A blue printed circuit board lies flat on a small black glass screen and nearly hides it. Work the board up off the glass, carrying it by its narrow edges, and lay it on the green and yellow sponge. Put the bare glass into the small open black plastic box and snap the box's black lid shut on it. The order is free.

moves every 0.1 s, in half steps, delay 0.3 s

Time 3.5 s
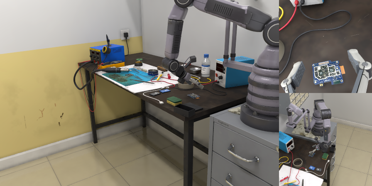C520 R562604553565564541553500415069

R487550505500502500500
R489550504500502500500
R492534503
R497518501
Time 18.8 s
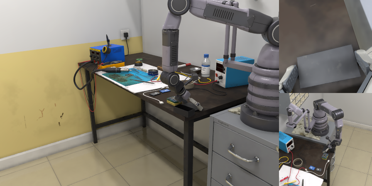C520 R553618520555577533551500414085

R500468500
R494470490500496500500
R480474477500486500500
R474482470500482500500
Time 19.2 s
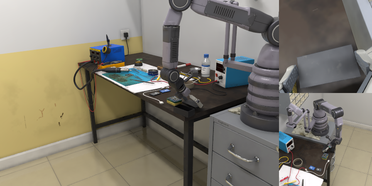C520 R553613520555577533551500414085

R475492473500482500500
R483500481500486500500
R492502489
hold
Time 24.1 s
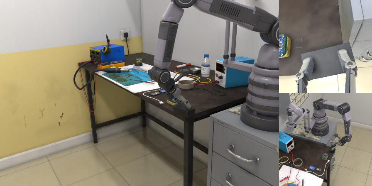C520 R539608505550576541563500423041

R500508500
R500500500
R500488500
R499476497499500502540
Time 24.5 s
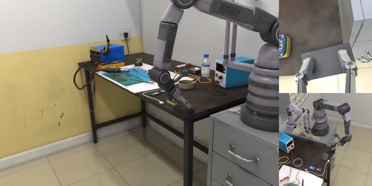C520 R539609505550576541563500423041

R489458490500500500540
R481444484500500500540
R478444481500500500540
R482452482500500500539
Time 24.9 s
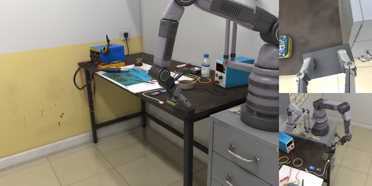C520 R539605504550577541563500423042

R489470490
hold
R500500500
hold
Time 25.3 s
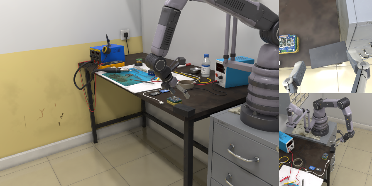C520 R535595501550577541563500423070

hold
R500500500
hold
hold
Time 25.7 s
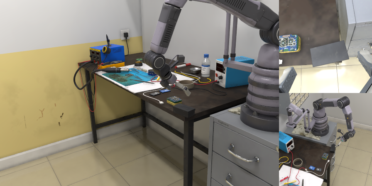C520 R534594501550577541563500423092

hold
hold
hold
hold
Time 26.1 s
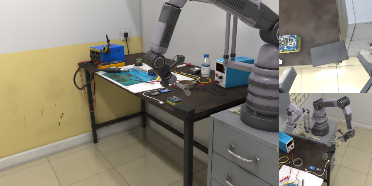C520 R534594501550577541563500423092

hold
hold
hold
hold
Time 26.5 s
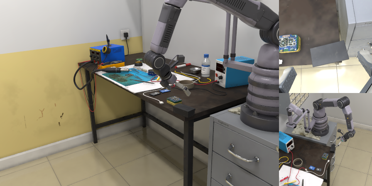C520 R534594501550577541563500423092

done
